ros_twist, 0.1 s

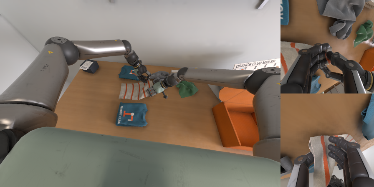R 553 -16 862, 6 56 -82, -76 56 33, 5, tips 0 -15 145, 23 12 146, 0 9 147, -23 9 147. L 633 20 927, 1 -50 -87, 1 -87 50, 0, tips 0 7 143, 23 -4 145, 0 -11 147, -23 -5 145. Base. Head 7 57. Camera 126 9 1502, 53 7 -84, 13 -99 0

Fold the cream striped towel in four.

right_twist: {linear: {x: -0.001, y: 0.000, z: 0.006}, angular: {x: 0.00, y: 0.00, z: 0.00}}
right_gripper: {position: 0.000}
right_thumb: {thumb_x: 0.000, thumb_y: 0.010, thumb_z: 0.000}
right_index: {index_x: 0.000, index_y: -0.011, index_z: 0.000}
right_middle: {middle_x: 0.000, middle_y: -0.015, middle_z: 0.000}
right_ring: {ring_x: 0.000, ring_y: -0.019, ring_z: 0.001}
left_twist: {linear: {x: 0.000, y: 0.000, z: 0.000}, angular: {x: 0.00, y: 0.00, z: 0.00}}
left_gripper: {position: 0.000}
left_thumb: {thumb_x: 0.000, thumb_y: 0.000, thumb_z: 0.000}
left_index: {index_x: 0.000, index_y: 0.000, index_z: 0.000}
left_middle: {middle_x: 0.000, middle_y: 0.000, middle_z: 0.000}
left_ring: {ring_x: 0.000, ring_y: 0.000, ring_z: 0.000}
cmd_vel: {linear: {x: 0.000, y: 0.000}, angular: {z: 0.00}}
head: {pan: 0.00, tilt: 0.00}
